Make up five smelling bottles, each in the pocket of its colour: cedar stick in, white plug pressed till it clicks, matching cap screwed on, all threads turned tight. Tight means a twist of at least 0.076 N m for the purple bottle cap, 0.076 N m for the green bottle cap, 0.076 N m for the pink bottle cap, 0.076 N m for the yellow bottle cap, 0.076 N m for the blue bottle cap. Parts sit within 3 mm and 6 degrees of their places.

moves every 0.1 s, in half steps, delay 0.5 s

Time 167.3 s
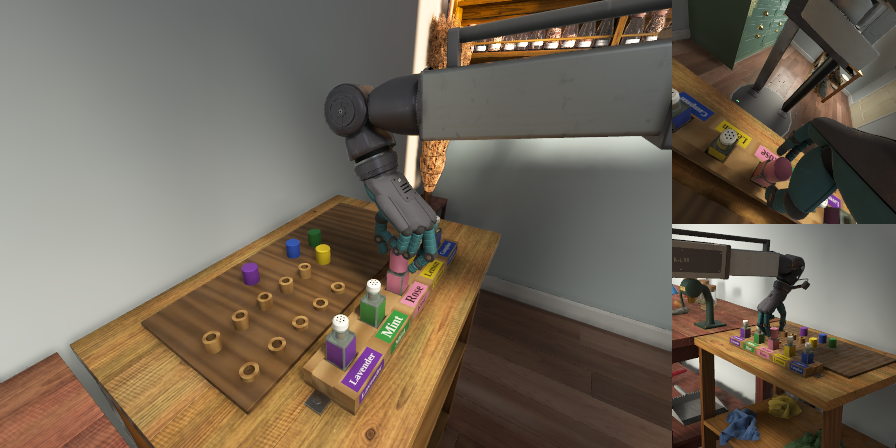C527 R526567355488599510576516437042t515519622i524575623m506576623r491531578l482533570e531511353

R501500502500504500500t500505500i500493500m500495500
R501500502500508500500t500505500i500493499m500495500
R498500501500516500500t500500499i500498500m500495500
R498502501500528500500t501500499m500495500
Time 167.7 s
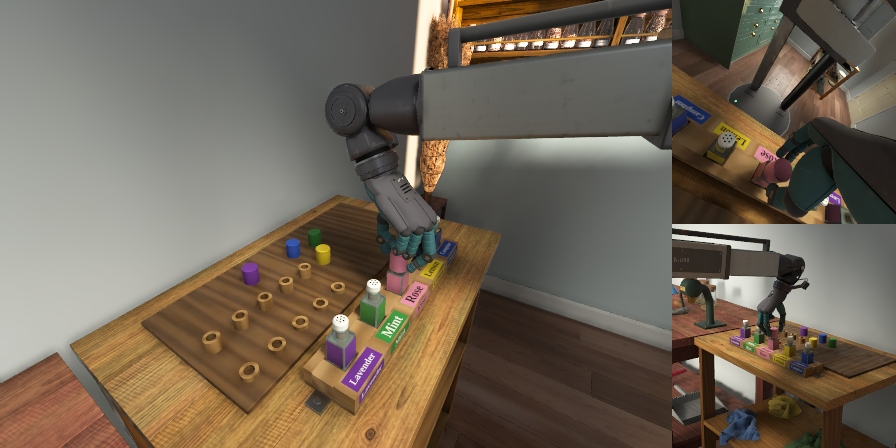C527 R527567355489599511572516433032t515523622i523570623m506572623r491531578l482533570e531511353

R498502501500562500500m500497500
R498500501500596500500t501508498i499496499m500499499r500500499
R497500502500614500500t501513497i499494499m500498498r500499496l501499498
R497502502498618501500t501516496i499493498m500495497l502499496
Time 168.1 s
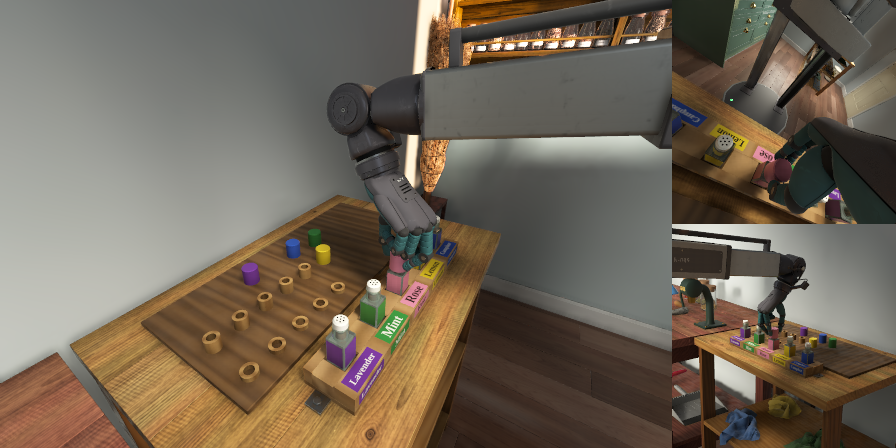C527 R527567355489599512569516429025t514526623i524565623m506567623r491531578l482533570e532511354

R497502502500618503500t502514497r500499496
R497500502501618502500i499492498r500499496l502499496
R498500504501618502500r500499496l501499496
R499502506501616502500r500499496l501499496
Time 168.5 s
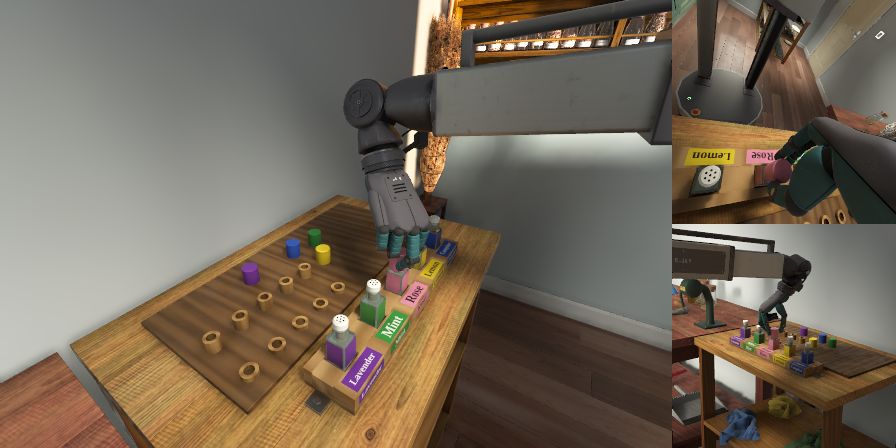C527 R526568355499599516512516402024t514526622i524565623m506565623r491531578l482532570e541511360

R499502506501616502500r500499496l501499496
R499502506501618502500r500499496l501500497
R501502504503618500500
R502500506503616500500r500499496l500500498
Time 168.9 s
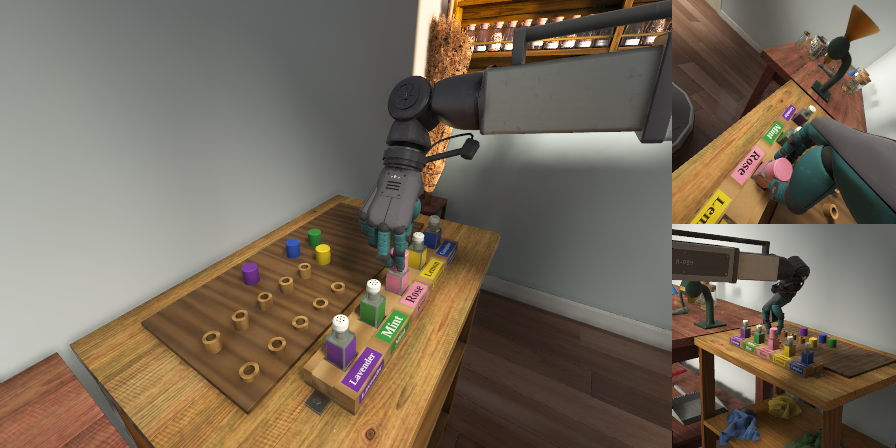C527 R526568355512599511431516429023t514527622i524565623m507565622r491530573l483531564e557511357

R501500504503616500500
R502502503503616500500r500500496l500501498
R502500503503616500500
R502500503502616499500
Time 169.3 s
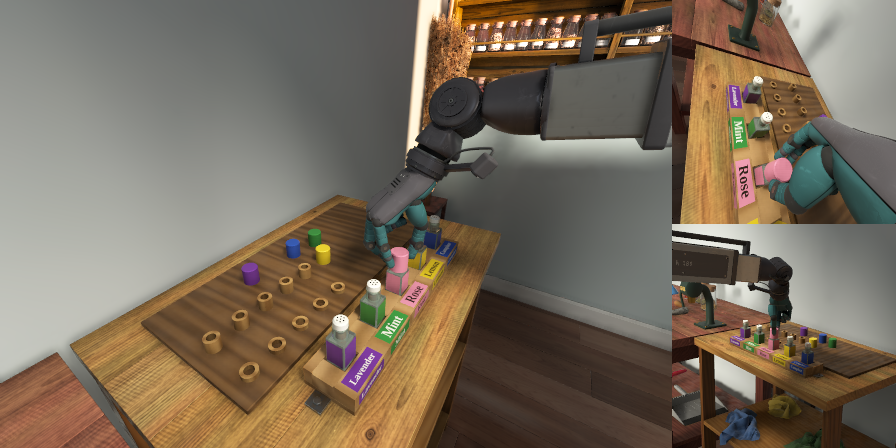C527 R526568355516599498402516508023t514527622i524565623m507565622r492529569l484530560e566511344

R502502503502618499500r500500497
R502502503503618498500
R504500502502618496500
R503500500500618497500
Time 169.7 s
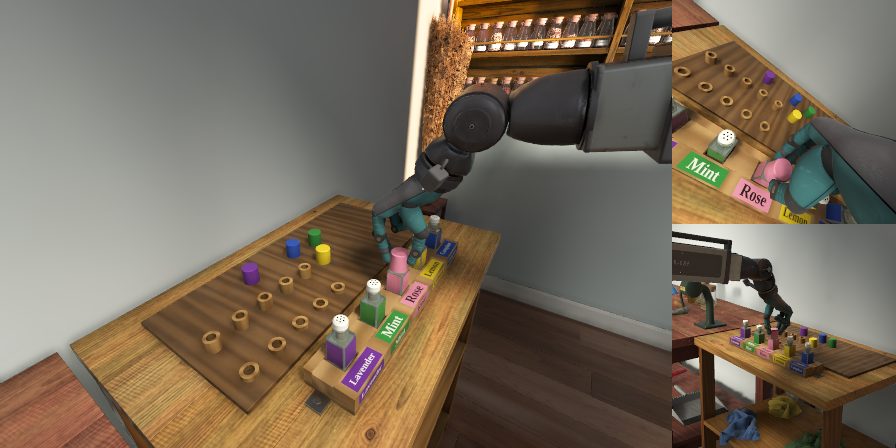C527 R526568355508599487442515580023t514527622i524565623m507565622r492528566l483531557e563510331

R503502500500618497500
R503502500499616496500
R502502499498616497500
R502502499499614498500
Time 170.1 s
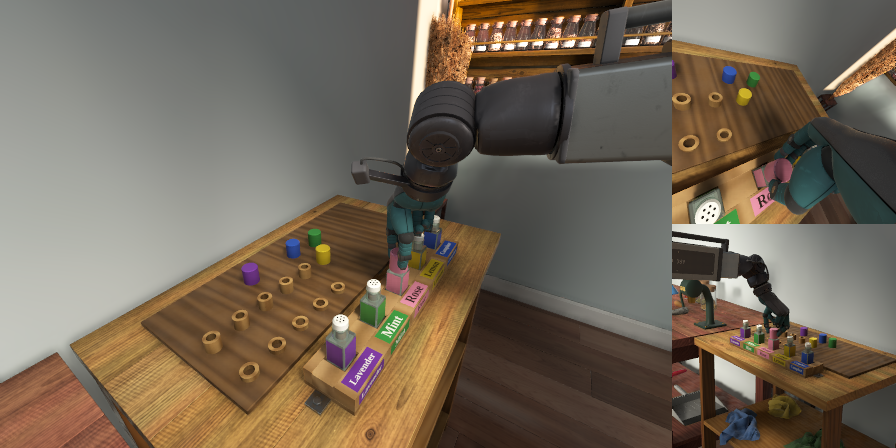C527 R527568355494599485525516596023t514527622i524565623m507565622r492528565l483531556e549511326

R500500497498600497500
R500500500498580497500
R500500500499556498500
R500500500499538498500
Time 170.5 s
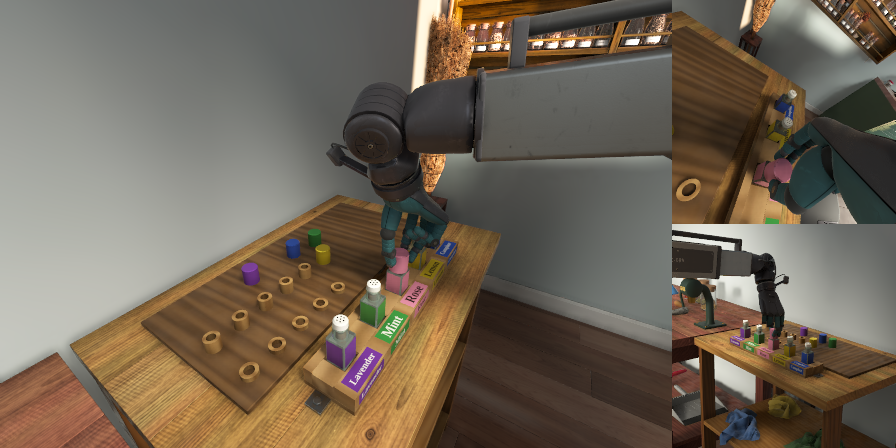C527 R527568355485599494589516542023t514527622i524564623m507565622r492528565l483531556e534511334

R501500502499524498500
R501502502499514498500
R500502500500508500500
hold
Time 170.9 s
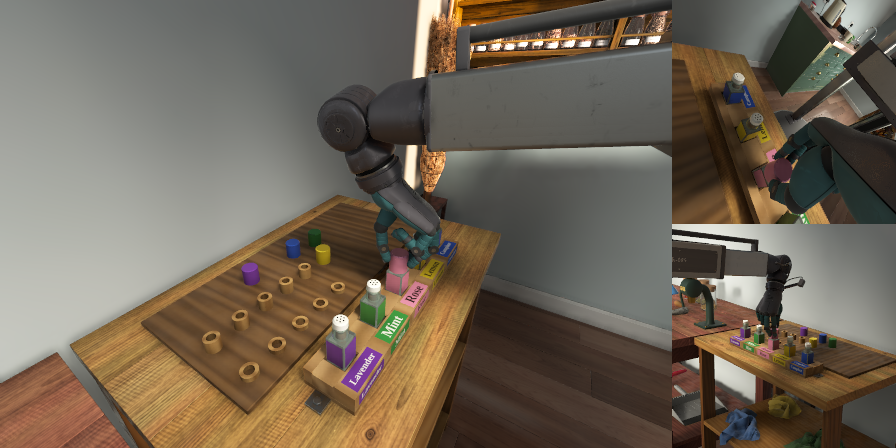C527 R527568355484599503598516486023t514527622i524564623m507565622r492528565l483531556e530512343

R500500503
hold
hold
hold
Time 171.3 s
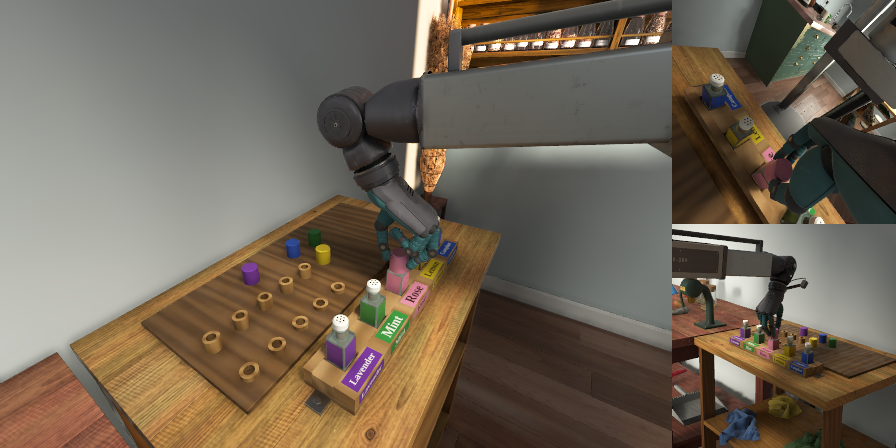C527 R527568355486599505594515470023t514527622i524564623m507565622r492528565l483531556e529512346

R501500502500498500500t502506498i499496499m500497499r500500499
Rt500501500i500501500m500501500r500500501
Rt500499500r499500500
Ri500501500m500501500r500500499
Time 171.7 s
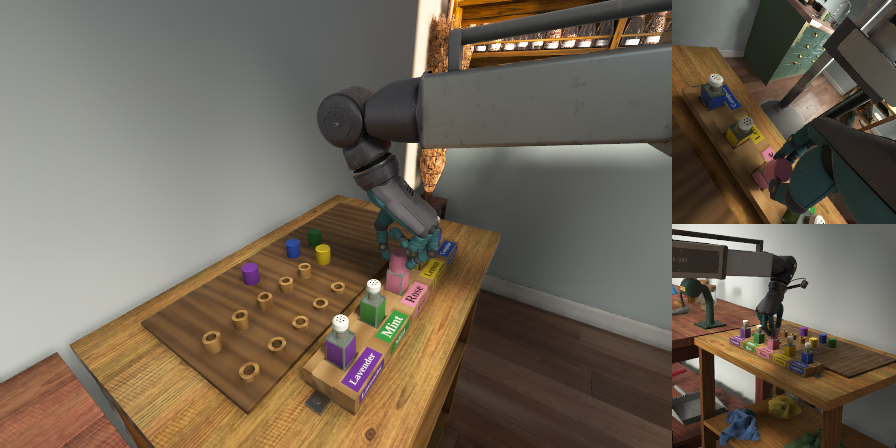C527 R527568355486599506594515469023t514527622i524564623m507565622r492528565l483531556e529512347

R498502501500496500500t500499500i500501500m500501500r500500499
R498502501500486500500i500501500m500501500
R500500503498450501500t500495500i500505500m500505500r500500501l500500501
R501500504498412501500t501493500i500509500m500509500r500500504l500500502
R501498504500394500500t501494500r499502509l499500508
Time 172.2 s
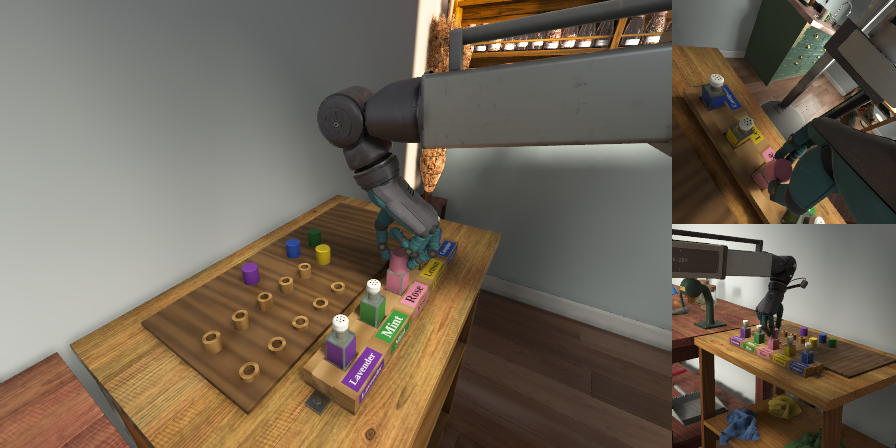C527 R527568355485599506594516470026t514525622i524566623m507567622r492528565l483531557e529512346

R501498504502388499500t501497500i499505500l499501510
R499500506502388499500r499502508l499501507
R498500504500390500500r500501503l500501504
R498500504501390502500r500501503l500501502
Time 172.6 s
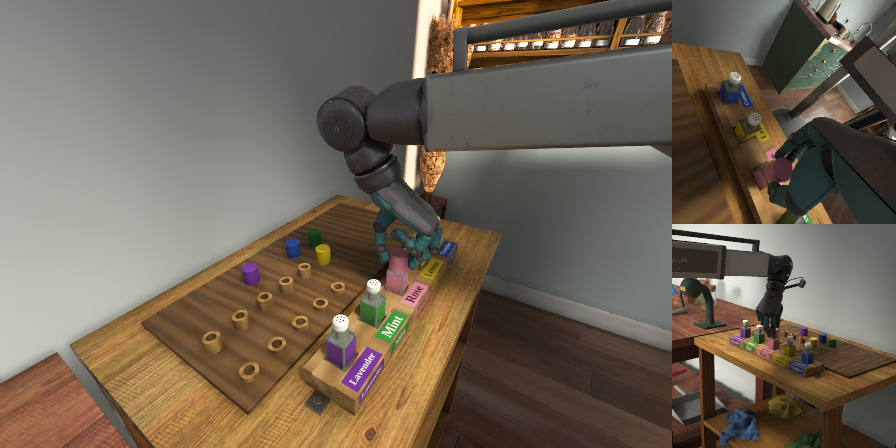C527 R527568355484599499599516505035t514522622i524571623m507571622r492528567l483531557e530512340

R498500504501388502500t500501500l500500504
R498500504501388502500l500500504
R498498504500396503500
R500498503500436503500
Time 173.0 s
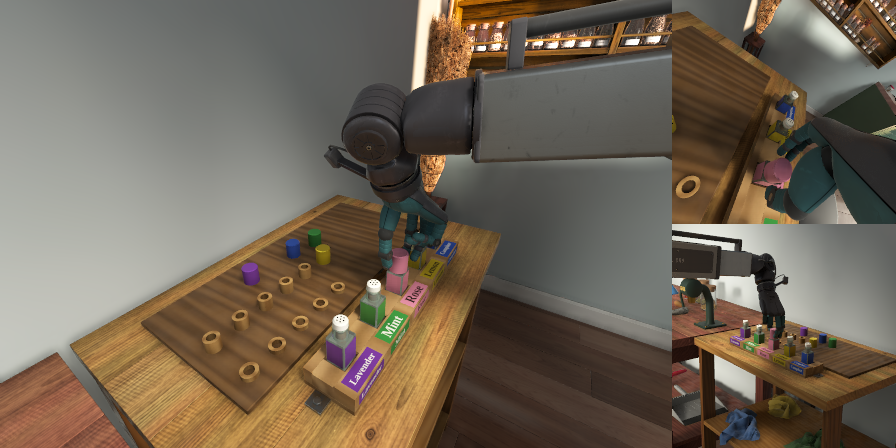C527 R526568355490599488562515577042t515518622i523576623m507576622r491530576l482532566e540511329

R500498503501478502500
R498500501501496502500
hold
hold
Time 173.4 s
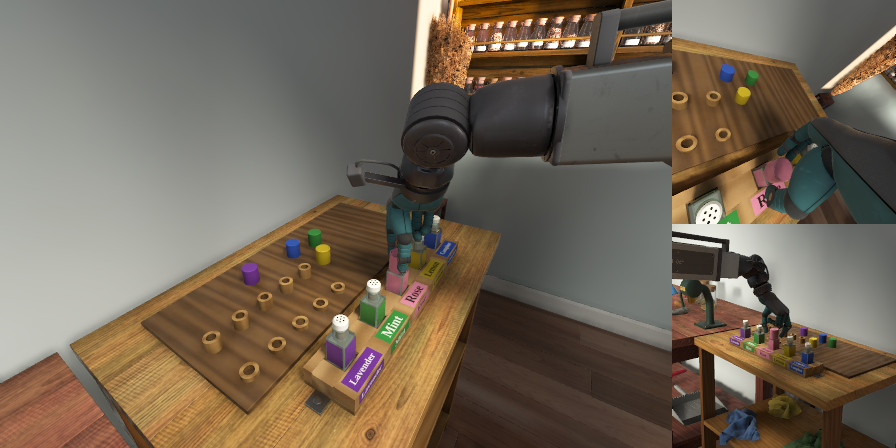C527 R526568355501599485496515599042t515519622i523576623m507576622r491531578l482532570e552511326

R501500504500506500500t500502500i500498500m500499501
R501500504500512500500t500505500i500495500m500496501
R500500503500510500500t500505500m500496500
R501500502500506500500t500505500i500495500m500494500
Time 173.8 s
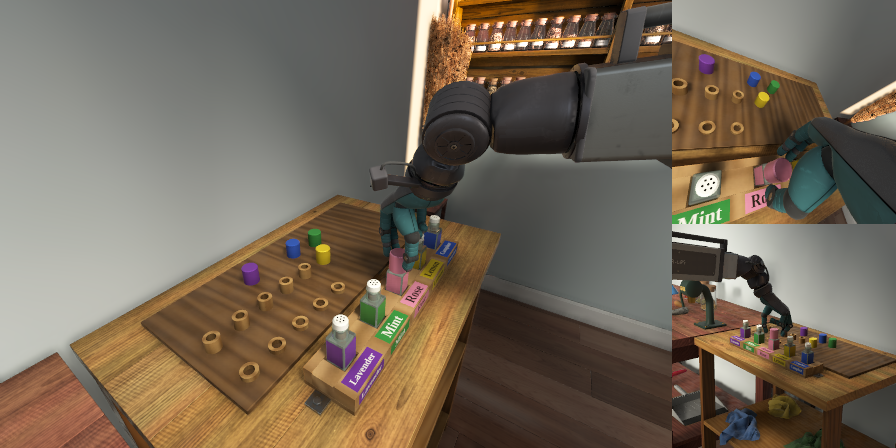C527 R526568355503599486477514596042t515519622i523576623m507576622r491531578l482532570e558511327

R501500502500506500500t500504500i500495500m500494500
R500500503500508500500t500504500i500495500m500495500
R500502503499514498500t500505500i500494500m500494500
R500502503499522498500t500500499i500497500m500494500
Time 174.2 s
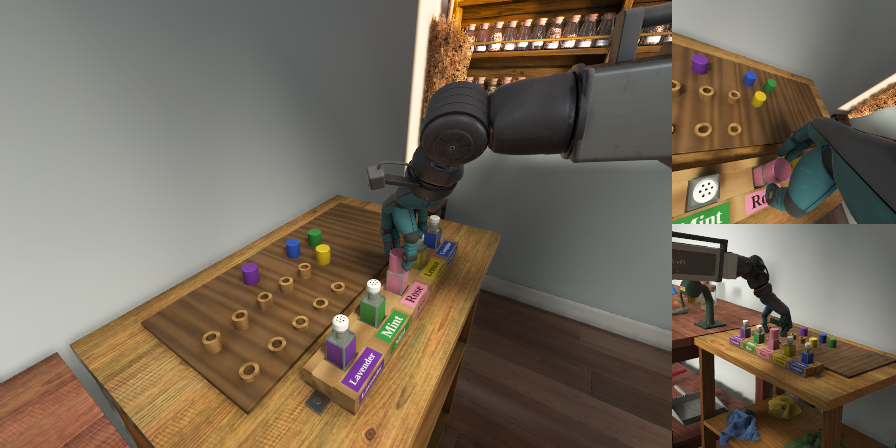C527 R526568356502599486482514597035t515523622i523572623m507573623r491531578l482532570e557511327

R500500503500526500500i500499500m500495500
R500500500500528500500t501505498i500496499m500499499
R500502500500530500500t502514497i499493499m499497498r500499497l501500499
R501502502500530500500t502518496i499492499m499495498r500499496l502499496
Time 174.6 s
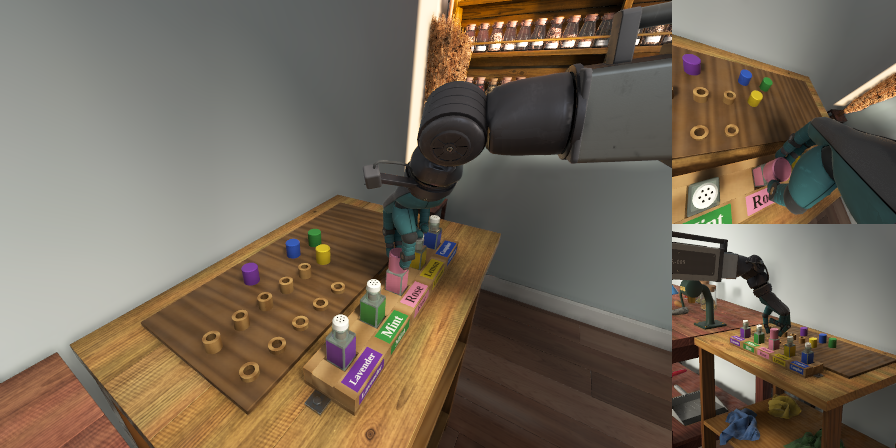C527 R527568356501599486489515598026t515526622i524567623m507567623r491531578l482532570e555511326

R501500502500528500500t502516496
R500500503499528498500i499491498m500493498r500499496l502499496
R500502503499528498500t503514496r500499496l501499496
R501502502500528500500t504514496r500499496l501499496
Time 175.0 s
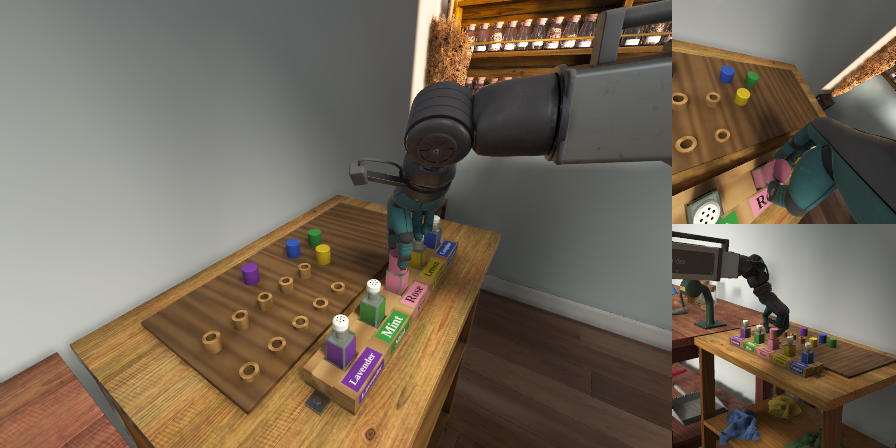C527 R527568356498599486507515599025t514525622i524565623m507564623r491531578l482532570e553511326

R500502500500530500500t504515496m500493497r500499496l501499496
R500502500499530498500t504514496m500494497r500499496l501500497
R500500503497528500500t505515496m500493497r500499496
R500500503498528501500t505517495i498491498m499492497r500499496l500501498
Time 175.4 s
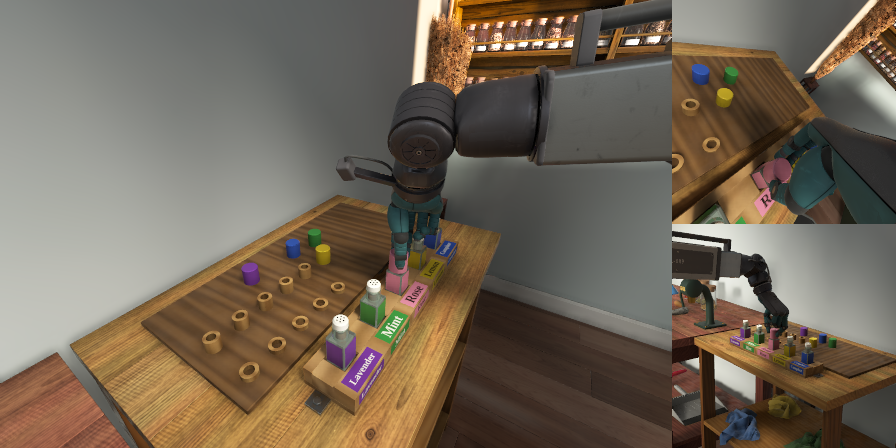C527 R527568356495599486529515595022t513527622i524565623m506564623r491530574l483531565e548511326

R501502502500530500500t506519494i498490498m499491497r500499496
R501502502499530498500t506520494i498489498r500500496l500501499
R501500502499528498500r500500496l500501499
R500500503500528500500t508519494
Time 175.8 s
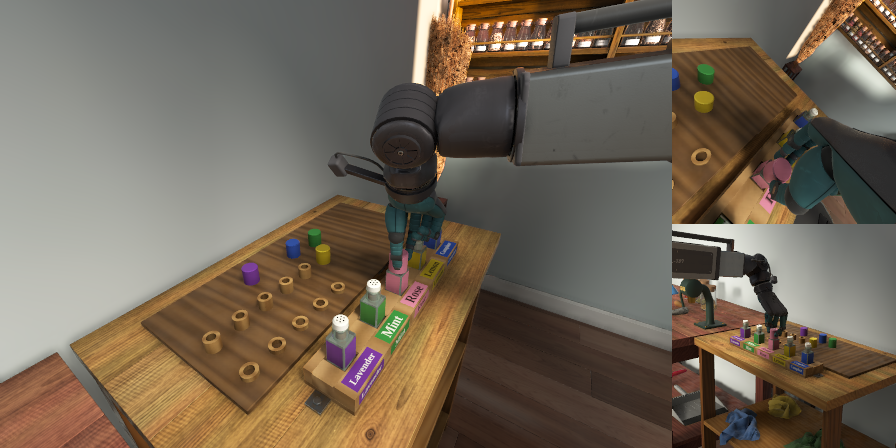C527 R527568355492599487549515586022t513527622i524565623m507564623r492529570l484530560e544511327

R498502501500522500500
R500500500499514498500
R501500502499510498500t512520494r500501498
R500500503500496500500
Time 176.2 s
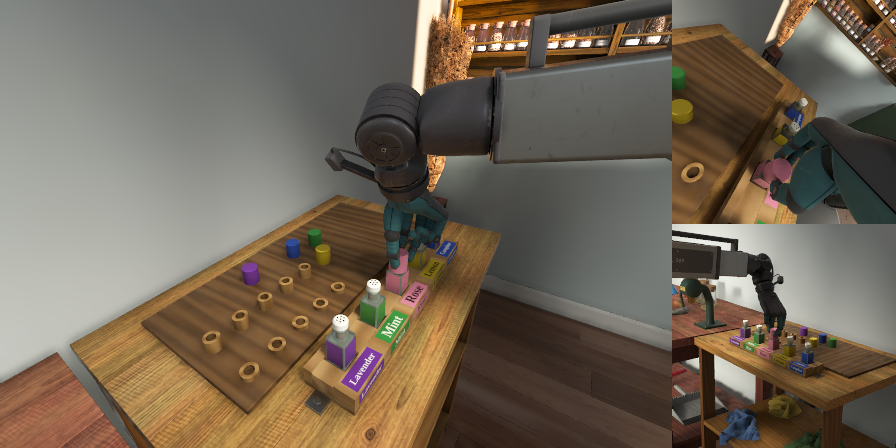C527 R527568355489599489568515571021t511528622i525564623m506563623r492528566l483531557e539511330

hold
Rt514520493r500500498
hold
hold
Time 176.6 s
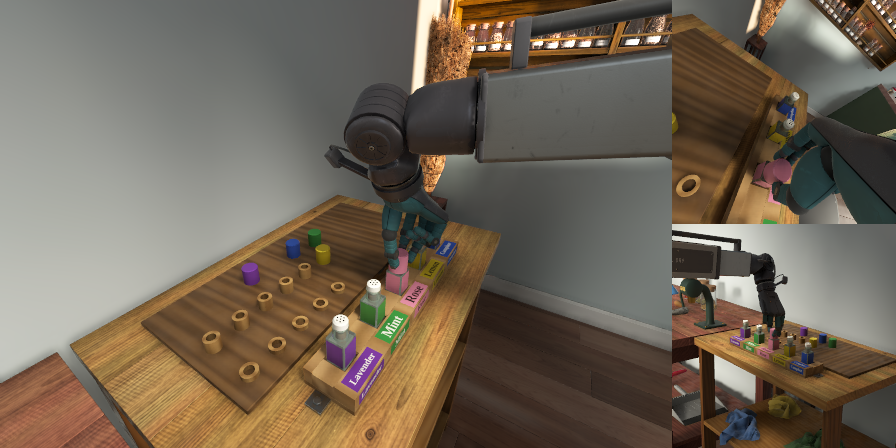C527 R527568355488599491576515563021t509528622i525563623m506564623r492528565l483531557e537511331

Rt508511497i498494499m500495498r500500499
Rt501501500i500499500m500499500r500500501l501500500
R500500503500500500500t500499500i500501500m500501500l501500500
Rl500500501
Rt501500500i500501500m500501500r500500499l499500500
Rt501499500i500501500m500501500r500500499
Rt501496500i500505500m500505500
Rt504493500i500515500m500508500r499501505l500500502
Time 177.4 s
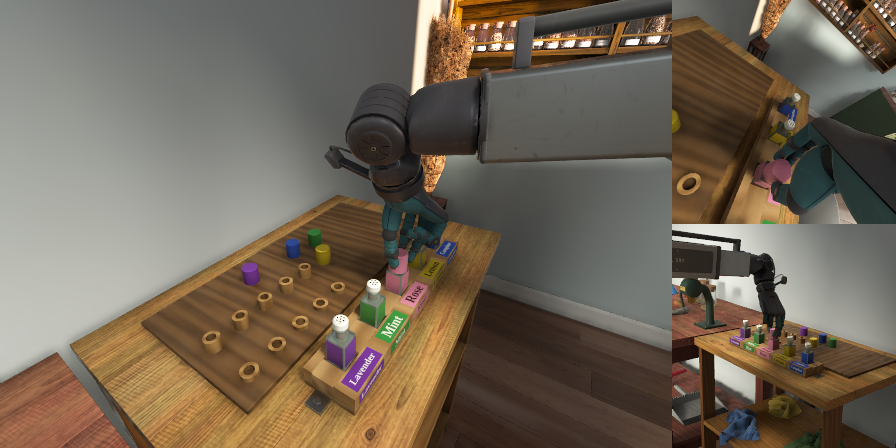C527 R527568355488599491574515566023t509526622i525563623m506564623r492529565l483531557e538511330

Rt505491500i499512500m500511500r499501506l500500505
R500486503498486501500t504491500i499510499m500511500r499501509l500501509
R496462505498464501500t502495500r500502508
R483462517498446501500t501499500i499502500r500502506l500501507
